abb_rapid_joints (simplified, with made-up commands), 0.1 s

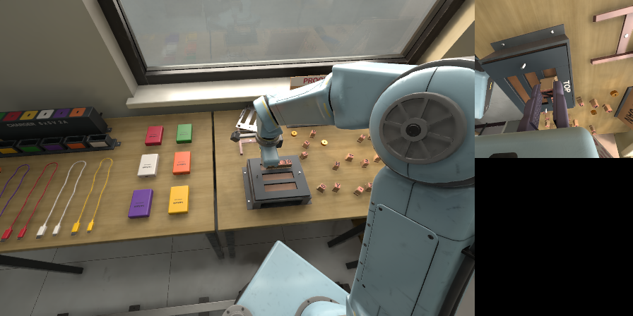R joints -44 27 14 108 -24 53 96, 332 386 117, 1 0 -100, 72 69 1, 18. Torso joints 501. Base. Camera -4 229 628, 45 35 -82, 62 -78 0
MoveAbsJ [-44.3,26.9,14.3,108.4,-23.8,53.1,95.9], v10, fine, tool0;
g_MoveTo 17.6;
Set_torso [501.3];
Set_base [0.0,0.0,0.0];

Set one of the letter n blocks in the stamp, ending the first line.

MoveAbsJ [-44.4,27.1,14.2,108.4,-23.8,52.8,96.2], v10, fine, tool0;
g_MoveTo 12.3;
Set_base [-0.1,0.1,0.0];
